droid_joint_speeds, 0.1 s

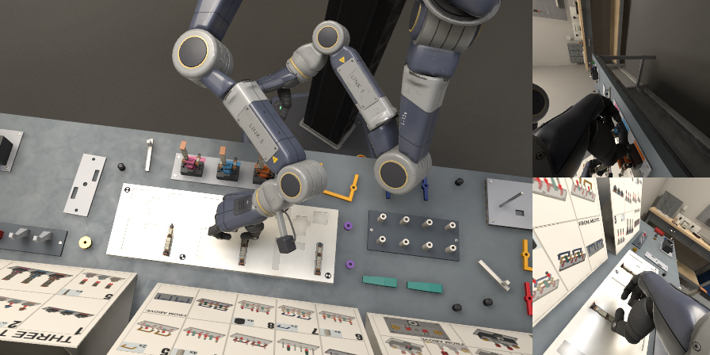R joints -23 70 -74 49 27 -101 123, 547 107 59, 16 8 -98, 61 -80 3, 8, tips 17 31 106, 18 63 107, 6 44 74, -10 40 66, -21 39 59. L joints 25 34 -121 126 -25 -97 13, 296 -8 54, 65 32 -69, -37 93 7, 8, tips 17 -31 107, 18 -63 108, 6 -44 74, -10 -40 66, -21 -39 59. Torso joints 596. Base. Camera 705 274 1006, -30 -19 -93, -60 80 2

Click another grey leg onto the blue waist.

[-0.26, -0.02, 0.10, -0.34, -0.03, -0.01, 0.36, 0.92, 0.000, 0.000, 0.000, 0.000, 0.000, 0.000, 0.000, 0.000, 0.000, 0.000, 0.000, 0.000, 0.000, 0.000, 0.000, 0.00, 0.00, 0.00, 0.00, 0.00, 0.00, 0.00, 0.91, 0.000, 0.000, 0.000, 0.000, 0.000, 0.000, 0.000, 0.000, 0.000, 0.000, 0.000, 0.000, 0.000, 0.000, 0.000, 0.000, 0.000, 0.000, 0.00]
